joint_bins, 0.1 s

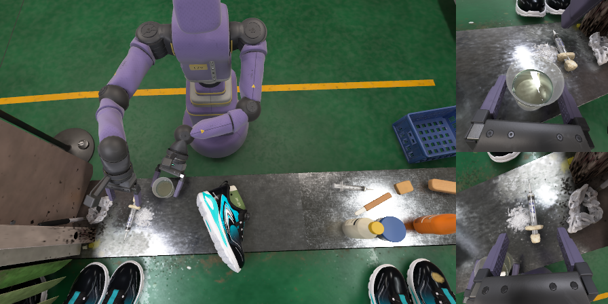R joints 101 30 -56 61 50 -89 -146, 592 -226 93, 55 -13 -82, -24 -97 0, 68. L joints 87 1 -79 77 12 -55 -114, 554 -130 31, 85 -38 -36, -41 -91 1, 68. Torso joints 148. Camera 692 66 776, -32 0 -95, 4 100 -1

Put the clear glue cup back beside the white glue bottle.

128 128 128 128 128 128 128 255 128 127 128 128 128 128 128 195 128
